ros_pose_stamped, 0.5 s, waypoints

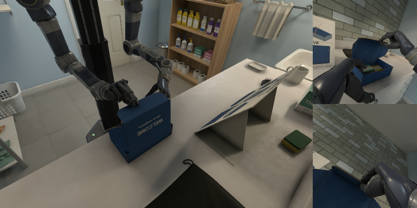R 580 -20 201, 94 24 -24, 24 4 97, 0, tips 16 39 123, 23 51 126, 8 51 124, -10 42 56, -22 42 51. L 462 101 71, 17 -81 -56, -96 0 -29, 77, tips 15 -1 124, 24 -92 125, 6 -93 125, -10 -40 66, -21 -39 59. Base. Camera 971 -163 559, -65 38 -66, 49 87 2
right_pose: {position: {x: 0.5798, y: -0.0201, z: 0.2014}, orientation: {x: 0.489, y: 0.616, z: 0.490, w: 0.375}}
right_gripper: {position: 0.0000}
right_thumb: {thumb_x: 0.0157, thumb_y: 0.0385, thumb_z: 0.1235}
right_index: {index_x: 0.0228, index_y: 0.0507, index_z: 0.1258}
right_middle: {middle_x: 0.0077, middle_y: 0.0510, middle_z: 0.1243}
right_ring: {ring_x: -0.0101, ring_y: 0.0419, ring_z: 0.0563}
right_little: {little_x: -0.0221, little_y: 0.0421, little_z: 0.0507}
left_pose: {position: {x: 0.4624, y: 0.1014, z: 0.0708}, orientation: {x: 0.576, y: -0.671, z: 0.410, w: 0.226}}
left_gripper: {position: 0.0766}
left_thumb: {thumb_x: 0.0151, thumb_y: -0.0011, thumb_z: 0.1241}
left_index: {index_x: 0.0240, index_y: -0.0924, index_z: 0.1253}
left_middle: {middle_x: 0.0060, middle_y: -0.0930, middle_z: 0.1251}
left_ring: {ring_x: -0.0100, ring_y: -0.0402, ring_z: 0.0657}
left_little: {little_x: -0.0213, little_y: -0.0388, little_z: 0.0593}
base: {forward: 0.0000, left: 0.0000, turn_left: 0.000}

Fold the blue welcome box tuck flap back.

right_pose: {position: {x: 0.5848, y: -0.0195, z: 0.1970}, orientation: {x: 0.491, y: 0.622, z: 0.487, w: 0.368}}
right_thumb: {thumb_x: 0.0176, thumb_y: 0.0652, thumb_z: 0.1111}
right_index: {index_x: 0.0189, index_y: 0.0336, index_z: 0.1171}
right_middle: {middle_x: 0.0045, middle_y: 0.0375, middle_z: 0.1167}
right_ring: {ring_x: -0.0101, ring_y: 0.0424, ring_z: 0.0558}
right_little: {little_x: -0.0216, little_y: 0.0417, little_z: 0.0507}
left_pose: {position: {x: 0.4625, y: 0.1022, z: 0.0649}, orientation: {x: 0.582, y: -0.668, z: 0.402, w: 0.232}}
left_gripper: {position: 0.0740}
left_thumb: {thumb_x: 0.0152, thumb_y: -0.0017, thumb_z: 0.1241}
left_index: {index_x: 0.0239, index_y: -0.0928, index_z: 0.1252}
left_middle: {middle_x: 0.0028, middle_y: -0.0876, middle_z: 0.1253}
left_ring: {ring_x: -0.0101, ring_y: -0.0402, ring_z: 0.0658}
left_little: {little_x: -0.0210, little_y: -0.0390, little_z: 0.0585}
base: {forward: 0.0000, left: 0.0002, turn_left: 0.000}
